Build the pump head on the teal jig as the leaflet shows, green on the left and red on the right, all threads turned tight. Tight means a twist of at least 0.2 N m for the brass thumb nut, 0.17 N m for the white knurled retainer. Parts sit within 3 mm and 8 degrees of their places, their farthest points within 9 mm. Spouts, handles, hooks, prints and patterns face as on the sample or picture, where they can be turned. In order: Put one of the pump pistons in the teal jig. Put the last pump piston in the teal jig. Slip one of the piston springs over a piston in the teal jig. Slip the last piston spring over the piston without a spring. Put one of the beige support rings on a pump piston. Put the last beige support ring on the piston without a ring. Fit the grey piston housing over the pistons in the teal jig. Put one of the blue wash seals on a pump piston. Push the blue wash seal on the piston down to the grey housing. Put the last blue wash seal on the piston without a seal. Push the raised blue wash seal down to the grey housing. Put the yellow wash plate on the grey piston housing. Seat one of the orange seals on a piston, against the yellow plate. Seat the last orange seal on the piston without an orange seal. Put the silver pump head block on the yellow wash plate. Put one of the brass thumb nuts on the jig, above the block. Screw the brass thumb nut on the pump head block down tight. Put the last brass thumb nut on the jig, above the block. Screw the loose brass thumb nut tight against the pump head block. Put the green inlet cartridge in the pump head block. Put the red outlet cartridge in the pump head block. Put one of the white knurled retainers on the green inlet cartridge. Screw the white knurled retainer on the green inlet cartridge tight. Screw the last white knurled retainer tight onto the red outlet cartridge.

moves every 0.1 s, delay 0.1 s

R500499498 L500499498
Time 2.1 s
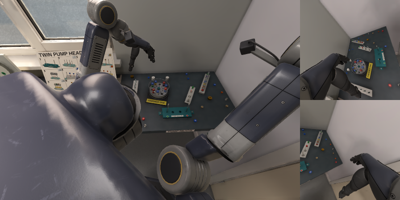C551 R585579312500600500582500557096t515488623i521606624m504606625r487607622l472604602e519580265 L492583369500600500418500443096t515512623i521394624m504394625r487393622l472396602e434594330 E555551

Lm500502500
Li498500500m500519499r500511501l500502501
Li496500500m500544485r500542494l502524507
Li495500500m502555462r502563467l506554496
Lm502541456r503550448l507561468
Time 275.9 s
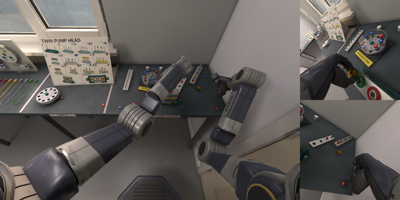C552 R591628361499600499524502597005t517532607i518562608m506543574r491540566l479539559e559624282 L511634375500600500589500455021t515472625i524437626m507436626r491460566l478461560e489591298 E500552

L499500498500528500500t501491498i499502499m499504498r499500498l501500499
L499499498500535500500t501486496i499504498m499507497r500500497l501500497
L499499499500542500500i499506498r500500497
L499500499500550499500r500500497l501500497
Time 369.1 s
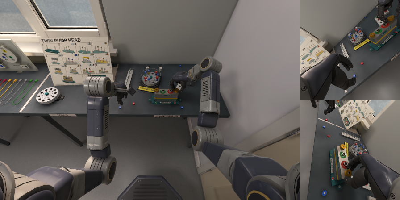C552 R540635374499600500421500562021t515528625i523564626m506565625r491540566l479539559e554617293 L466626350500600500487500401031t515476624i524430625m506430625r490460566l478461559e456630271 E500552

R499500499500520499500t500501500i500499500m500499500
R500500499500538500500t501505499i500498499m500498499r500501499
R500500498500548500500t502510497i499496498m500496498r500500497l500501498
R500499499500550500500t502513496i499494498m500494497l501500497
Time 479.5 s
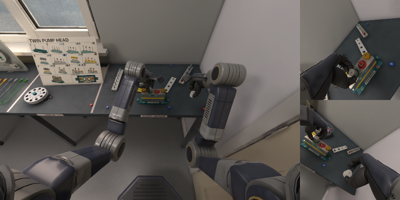C552 R552612349500600500500500600018t515530624i524561626m506563625r490543556l478541551e548625281 L500632375500600500464500407021t519473624i524433626m504441625r490457556l478458551e464618288 E500552

Lt497503500i500498500m501488500r500502506l501502505
Lt497501500m502491500r500502504l501501504
Lt498500500m501498500r500503504l501502504
Lm501502500r500502503l501502503
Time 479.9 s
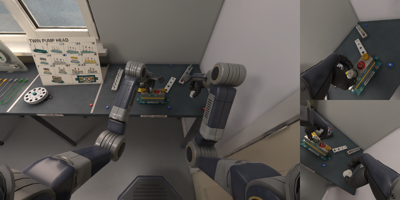C552 R552612349500600500500500600018t515530624i524561626m506563625r490543556l478541551e548625282 L500632375500600500464500407032t516476624i524430626m506428625r490459561l478460555e464618288 E500552

Lr500501503
L498500499l500500502
Lr500500502
Lr500500502
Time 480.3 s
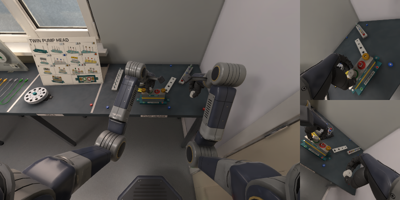C552 R552612349500600500500500600018t515530624i524561626m506563625r490543556l478541551e548625282 L500632375500600500464500407031t516476624i524430626m507431625r490461564l479462558e464618288 E500552

Lt499500501l500499501
Lr500499501
L500499499500491500500t499500500
L500499499500473500500
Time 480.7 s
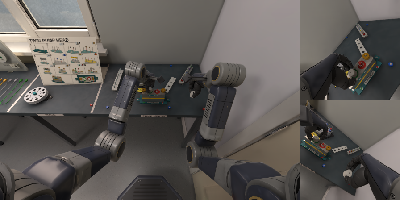C552 R552612349500600500500500600018t515530624i524561626m506563625r490543556l478541551e548625282 L500632375500600500465500406031t515476625i524430626m507431625r490460566l479461559e464618288 E500552

L500499499500459501500
L500499499500455501500
L500499499501463501500
L500499499501480501500
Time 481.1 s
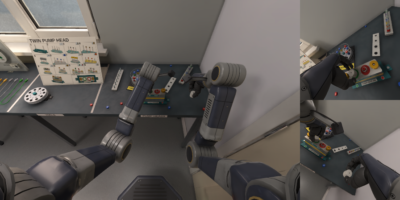C552 R552612349500600500500500600018t515530624i524561626m506563625r490543556l478541551e548625282 L500632375500600500527500404031t515476624i524430626m507431625r490460566l479461559e472616288 E500552

hold
hold
hold
hold
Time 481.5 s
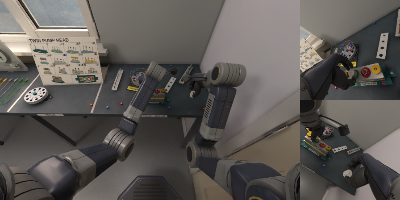C552 R552612349500600500500500600018t515530624i524561626m506563625r490543556l478541551e548625282 L500632375500600500532500405031t515476624i524430626m507431625r490460566l479461559e473615288 E500552

L500499499
L501499499
hold
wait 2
L498499498t500495500i500506500m500504501
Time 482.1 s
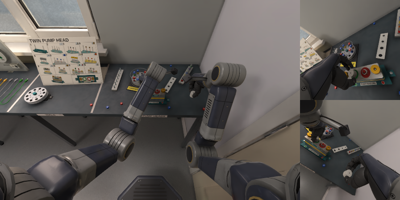C552 R552612349500600500500500600018t515530624i524561626m506563625r490543556l478541551e548625282 L500632375500600500532500405031t515476624i524430626m507431625r490460566l479461559e473615289 E500552

L497499497
Lt500495500i500506500m500505500
Lt500495500i500506500m500506500
Li499501500m500506500
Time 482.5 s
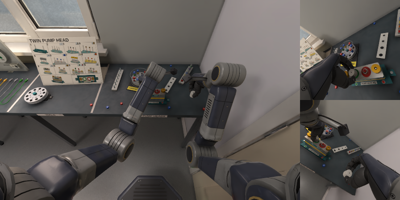C552 R552612349500600500500500600018t515530624i524561626m506563625r490543556l478541551e548625282 L500632375500600500532500405021t515471624i524435626m507436625r490460566l479461559e472616288 E500552

Lt500501500m500506500
Lt501487496i498509497m499505497r500500499
Lt502477491i498515495m499510494r500500497l501500497
Lt503471488i498517494m499512493
Lt503476491i498515495m500510495r500500497
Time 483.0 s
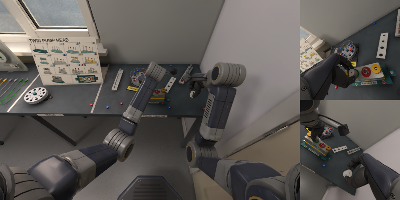C552 R552612349500600500500500600018t515530624i524561626m506563625r490543556l478541551e548625281 L500632375500600500532500405016t515469624i524437626m506439625r490460564l479461558e472616288 E500552

Lr500500497l500500498
Ll500500498
Lr500500497l500499498
hold
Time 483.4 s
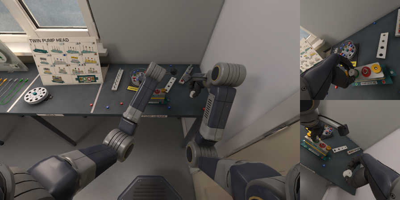C552 R552612349500600500500500600018t515530624i524561626m506563625r490543556l478541551e548625281 L500632375500600500532500405016t515469624i525437626m507439625r491460560l479460555e473616288 E500552

L500499499500501499500r500500497l500499498
L500499499500505499500
L500499499500509500500t502475490i497516494r499499498l500499498
L500499499500511500500t503472489i497518494m499512495
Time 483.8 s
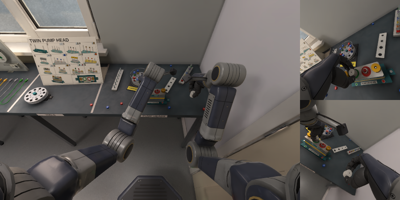C552 R552612349500600500500500600018t515530624i524561626m506563625r490543556l478541551e548625282 L500632375500600500526500403016t516469624i524437626m507439625r490460558l479459552e472616288 E500552

L500499499500512500500t503469487i496520493m499513494l500499499
L501499499500512500500t502467485i496520492m499513493r500498499
L501499499500512500500i497521492
L501499499500512500500m500512494l500500499
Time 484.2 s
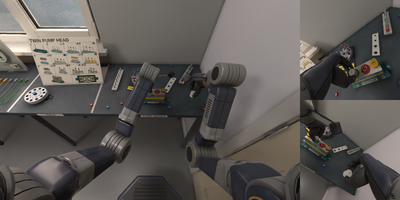C552 R552612349500600500500500600018t515530624i524561626m506563625r490543556l478541551e548625282 L500632375500600500511500401015t517469624i523436626m506441624r490458557l478458552e470617287 E500552

L502499499500512499500
L502499499500513499500
L504499499500513500500t497468485
L505499499500512500500
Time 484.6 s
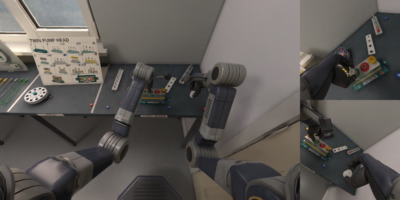C552 R552612349501600500500500600018t515530624i524561626m506563625r490543556l478541551e548625282 L500632375500600500491500400015t520469624i526437626m506442624r490458556l478458551e467618287 E500552

L506499498500513499500
L506499498500513499500
L507499497500513499500t494468486i495521492m500510495
L508499497500513499500
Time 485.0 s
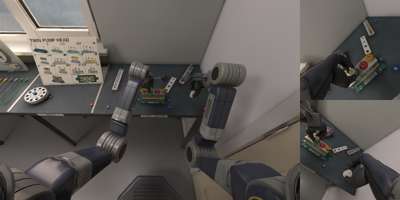C552 R552612349501600500500500600018t515530624i524561626m506563625r490543556l478541551e549625281 L500632375500600500475500403014t522469624i526436626m506442624r490458556l478458551e466619287 E500552

L508499496500513499500t492468486
L508499496499509500500
Lt490468486m500508496
hold
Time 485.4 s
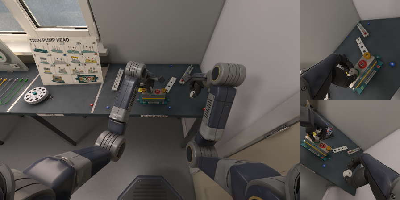C552 R553612348501600500500500600018t515530624i524561626m506563625r490543556l478541551e549625281 L500632375499600500466500406014t522469624i525436626m506443624r490458556l478458551e465618288 E500552

Lt489468485
Lt496476491i497516495m500506497
L506499497t497491498i499506499m500502499
L505499498t500501500i500499500m500499500
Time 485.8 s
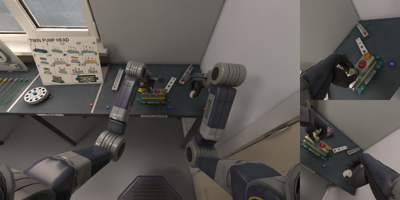C552 R553612348501600500500500600018t515530624i524561626m506563625r490543556l478541551e549625281 L500632375499600500465500406014t521469624i525436626m505442624r490458556l478458551e465618288 E500552

L504499498500502499500t500502500i500498500m501498500
Lt500503500i500497500m501497500
Lt500503500i500496500m500496500
Lt497506500i499495499m501491500r500500503l501502504
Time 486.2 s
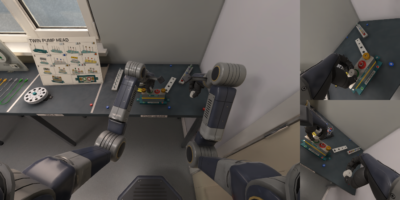C552 R552612349500600500500500600018t515530624i524561626m506563625r490543556l478541551e548625281 L500632375500600500464500407022t521472624i525433626m505438625r490458556l478458551e464618288 E500552

Lt495504500i499497499m501491500r500501504l500501503
Lt495502500i499499499m501492500r500500505l501502506
Lm500498501r500501505l500501503
Lt498500500i500501500r500500503l500500503
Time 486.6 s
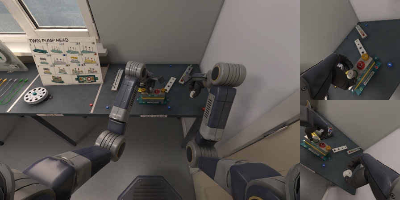C552 R552612349500600500500500600018t515530624i524561626m506563625r490543556l478541551e548625282 L501632375500600500463500407032t516476624i524430625m506429625r490458562l478461556e464618288 E500552

L498500500r500500502l500500502
Lm500501500r500500502
L498499499l501500502
hold
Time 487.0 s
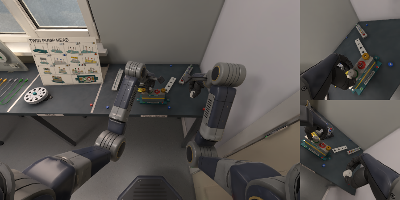C552 R552612349500600500500500600018t515530624i524561626m506563625r490543556l478541551e548625282 L500632375500600500463500407031t515476624i524431625m506430625r490459564l478461558e464618288 E500552

Lr500501501
hold
L500500499500490500500r500501501
L500500499500471500500
L500499499500458501500
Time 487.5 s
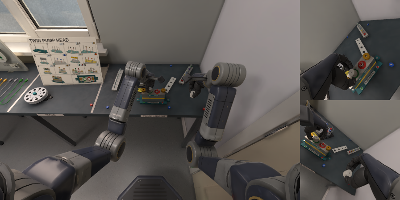C552 R552612349500600500500500600018t515530624i524561626m506563625r490543556l478541551e548625281 L500632375500600500475500403031t515476624i524431625m506430625r490460566l479460559e466619287 E500552

L500498499500454501500
L500498499501464501500
L500499499501482501500
hold
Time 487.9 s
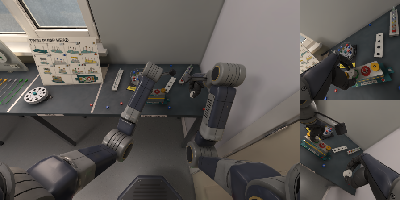C552 R552612349500600500500500600018t515530624i524561626m506563625r490543556l478541551e548625282 L500632375500600500531500405031t515476624i524431625m506430625r490460566l479460559e472615288 E500552

hold
hold
hold
hold
L501499499
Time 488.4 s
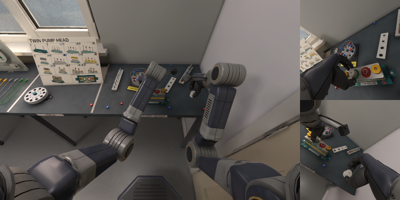C552 R552612349500600500500500600018t515530624i524561626m506563625r490543556l478541551e548625282 L500632375500600500532500405031t515476624i524431625m506430625r490460566l479460559e473615288 E500552

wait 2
L500500499
hold
Lt500496500i500504500m500504500
L498499498t500495500i500505500m500505500
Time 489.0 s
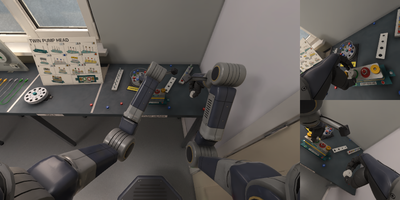C552 R552612349500600500500500600018t515530624i524561626m506563625r490543556l478541551e548625282 L501632375500600500532500405031t515476624i524431625m506430625r490460566l479460559e473615289 E500552

L497499498i500505500m500505500
Lt500496500i500505500m500505500
Lt500496500i500501500m500505500
L499500498t499501500m500505500
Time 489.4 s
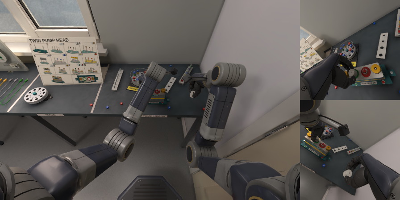C552 R552612349500600500500500600018t515530624i524561626m506563625r490543556l478541551e548625282 L500632375500600500532500405020t516472624i524436626m506437626r490460566l479460559e473615288 E500552

Lt500494499i499505499m500503499
Lt501482494i498511497m500508496r500500498l500500498
Lt503471489i497516495m499514493r500500497
Lt504467485i497519493m499516491l501500497
L499499499t504468486m499516492r500500497
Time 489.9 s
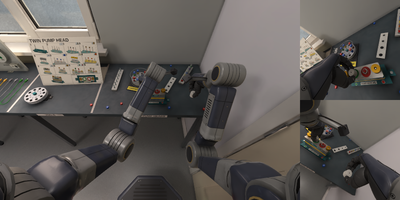C552 R552612349500600500500500600018t515530624i524561626m506563625r490543556l478541551e548625281 L500632375500600500532500405016t515469624i524437626m506439625r490460564l479460558e472616288 E500552

Lt504468486i497520493m500516492r500500497l501500498
Lr500500497l500500498
Lr500500497l500500498
hold
L500499499500503499500t504467485r500499497l500499498
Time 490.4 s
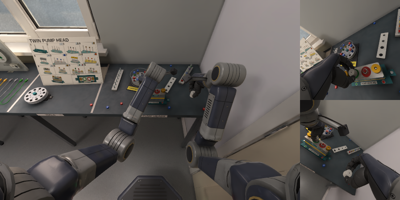C552 R552612349500600500500500600018t515530624i524561626m506563625r490543556l478541551e548625282 L500632375500600500532500405015t515469624i526438626m506440625r491460560l479460554e472616288 E500552

Rt500512497m500496499 L500499499500507499500
L500499499500511500500
L500499499500512500500i495519492m499515493r499499499l500499498
L500499499500512500500
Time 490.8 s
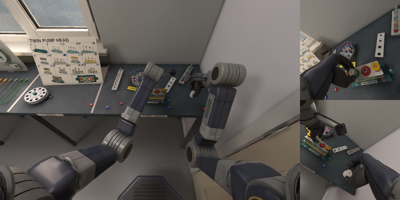C552 R552612349500600500500500600018t514530624i524561626m506563625r490543556l478541551e548625282 L500632375500600500523500403015t517469624i526437626m506440625r491459557l479459553e471617288 E500552

L501499499500512500500
L501499499500512500500t500468485i497521492m500513493r500499499
L501499499500512499500
L502499499500512499500
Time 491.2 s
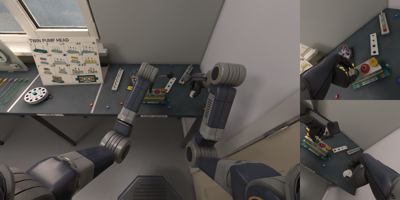C552 R552612349500600500500500600018t514530624i524561626m506563625r490543556l478541551e548625282 L500632375500600500504500400015t520469624i524436626m505442625r490458556l478458551e468618287 E500552

L503499499500512500500t496468485m500512494r500499499
L504499498500512500500
L505499498500513499500t493468486m500510495
L506499498500513499500
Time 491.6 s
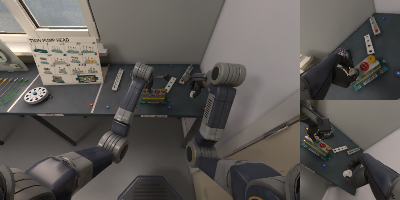C552 R552612349501600500500500600018t514530624i524561626m506563625r490543556l478541551e548625281 L500632375499600500490500401014t522468624i525436626m506443624r490457556l478458551e467619287 E500552

L507499497500513499500
Rt503512497 L507499497500514500500t490468485
L508499496500514500500
L508499496500511499500
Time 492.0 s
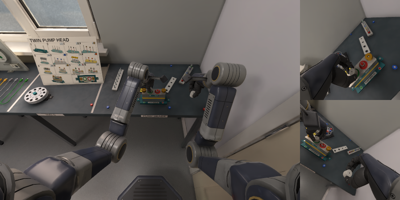C552 R553612349501600500500500600018t514530624i524561626m506563625r490543556l478541551e549625281 L500632375499600500473500404014t522468624i525436626m505444624r490457556l478458551e466619288 E500552

Lt489468485i496522491m500507496
hold
hold
hold
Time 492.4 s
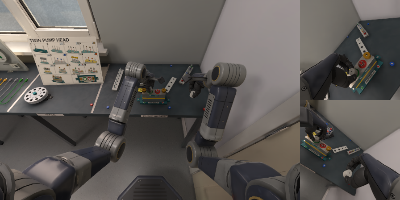C552 R553612348501600500500500600018t515530624i524562626m506563625r490543556l478541551e549625281 L500632375500600501465501406013t521468624i525435626m505444624r490457556l478458551e465619288 E500552

L506499497t495484494i498512496m501504498
L505499498t501500500i500501500m500501500
Lt501502500i500499500m500499500
Lt500502500i500497500m500497500
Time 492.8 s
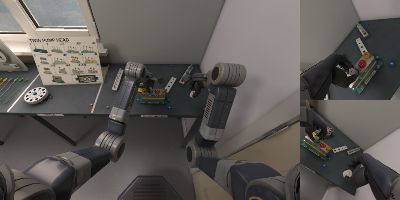C552 R552612349501600500500500600018t515530624i524562626m506563625r490543556l478541551e549625281 L500632375500600501465501406016t521470624i525435626m504444624r490457556l478458551e465619288 E500552

Lt500503500i500496500m500495500
Lt498506500i500494500m500489501r500501502l500501501
Lt496505500i499498499m501486501r500502506l500502505
Lt495503500m501489500r500501504l500501504
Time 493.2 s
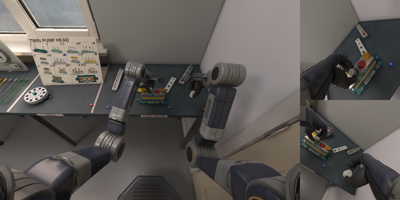C552 R552612349500600500500500600018t515530624i524562626m506563625r490543556l478541551e548625281 L501632375500600500464500407027t520474624i525429626m504435625r490458557l478459551e464619288 E500552

L499499499500498500500m502496500r500501503l500501503
L498499500500483500500t498500500m501501500r500501505l501501504
L499500499500465500500t499500500l501501504
L500500498500455501500r500500504
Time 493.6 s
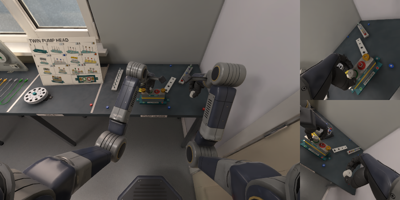C552 R552612349500600500500500600018t515530624i524562626m506563625r490543556l478541551e548625281 L501632375500600500481500402031t516476624i524430625m506430625r490460563l479461557e467619287 E500552

L500498499500455501500
L500498500501471501500l500500501
L499499499501489501500
L499500499500498500500t499499500
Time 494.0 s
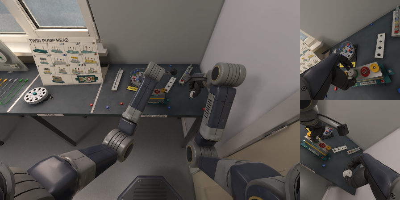C552 R552612349500600500500500600018t515530624i524562626m506563625r490543556l478541551e548625282 L500632375500600500531500405031t516476624i524430625m506431625r490460566l479461559e472616288 E500552

hold
L499499499t499498500i500502500m500502500
L498499498t500496500i500504500m500504500
L497499498
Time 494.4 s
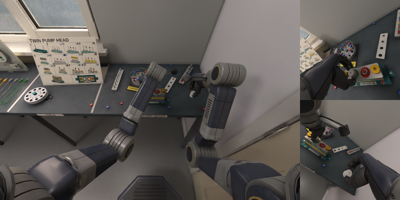C552 R552612349500600500500500600018t515530624i524562626m506563625r490543556l478541551e548625282 L500632375500600500532500405028t515475624i524431625m506432625r490460566l479461560e473616288 E500552

Lt500497500i500504500m500504500
Lt500497500i500504500m500504500
Li500504500
Lt500502500i500499500m500504500
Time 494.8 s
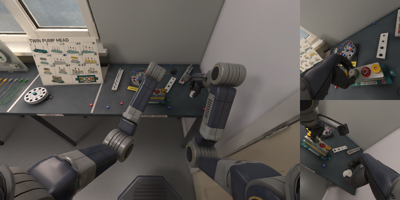C552 R552612349500600500500500600018t515530624i524562626m506563625r490543556l478541551e548625282 L500632375500600500532500405021t515472624i524435625m506436625r490460566l479461560e472616288 E500552

L499500499t500502500m500504500
Lt500496499i499503499m500501499
Lt501484496i499509498m500505497r500500498l500499498
Lt501482495i499510498m500506497r500500497l501500497
Rt501512497m500495498 Lt502482494i499510497m500507497l501499497
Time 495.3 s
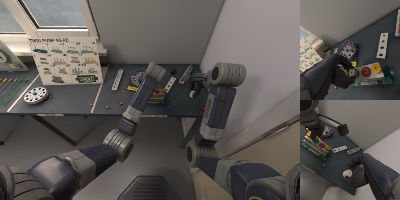C552 R552612349500600500500500600018t515530624i524562626m506563625r490543556l478541551e548625281 L500632375500600500532500405017t515470624i524436625m506439624r490460565l478461558e472616288 E500552

Lt502479493i498512496m500509496r500500497l501499497
Lt503478492i498513496r500500497
Lt503477492m500509496l500500498
Lr500500497l500500498
L500499499500504500500i497513496l500500498
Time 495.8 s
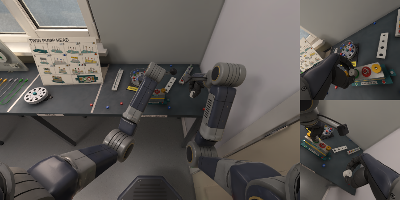C552 R552612349500600500500500600018t514530624i524562626m506563625r490543556l478541551e548625282 L500632375500600500532500405016t515469624i525437625m506440624r490460560l479460554e472616288 E500552

L500499499500509500500t503474490i497515495m499510496r500499497l500499498
L500499499500512500500t503471488i497517494m499512495l500499498
L500499500500512500500t503468486i497519493m499513494
L500499500500512500500r499499499l500499499
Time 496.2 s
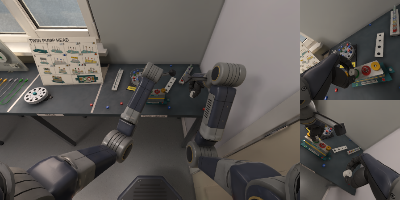C552 R552612349500600500500500600018t514530624i524562626m506563625r490543556l478541551e548625282 L500632375500600500519500402015t517469624i524436625m506441624r491459557l479459552e470617287 E500552

L501499499500512499500
L501499499500512499500r499499499
L502499499500512500500
L503499499500512500500t498468486m500510495r500499499
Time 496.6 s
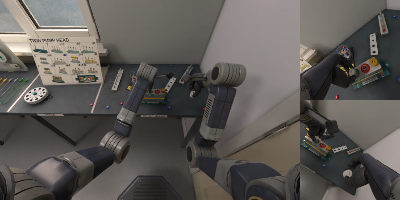C552 R552612349500600500500500600018t514530624i524562626m506563625r490543556l478541551e548625282 L500632375500600500502500400015t520469624i523436625m506442624r490458556l478458551e468618287 E500552

L503499499500512500500
L504499499500512499500
L505499499500513499500t495468486
L506499498500513500500
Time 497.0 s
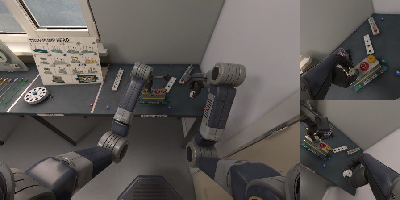C552 R552612349501600500500500600018t514530624i524562626m506563625r490543556l478541551e548625282 L500632375500600500488500401014t521469624i523436626m505443623r490457556l478458551e467619287 E500552

L507499498500513500500t492468485i498520492m500507496
L508499497500513499500
L508499497500513499500
L509499497500509499500t492469486i499522492
